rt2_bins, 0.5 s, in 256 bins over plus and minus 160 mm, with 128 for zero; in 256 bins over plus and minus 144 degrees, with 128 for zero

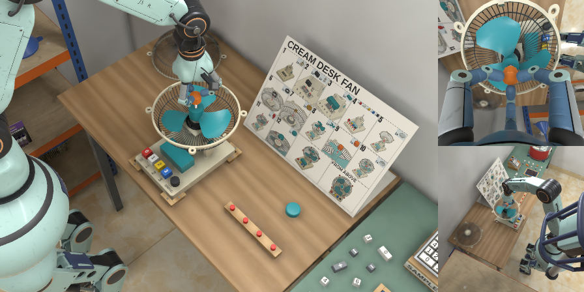R 433 -147 235, 1 0 -100, -79 62 -1, 23, tips 0 -21 132, 17 9 132, -16 9 132. Base. Camera -75 -794 1168, 39 43 -81, 74 -67 0

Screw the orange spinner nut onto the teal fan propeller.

0 128 128 121 128 128 128 240 128 128 128 128 128 128 128 128 128 128 128 128
